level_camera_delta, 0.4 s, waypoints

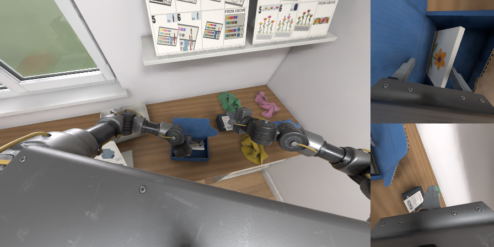R 225 511 378, -28 54 80, 2 -83 56, 0. L 27 724 310, 19 84 51, -3 52 -85, 84. Base. Head 12 58. Camera 807, 0 85 53, 100 0 0

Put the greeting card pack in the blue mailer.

R500500500 L499521499481500500499 E501499
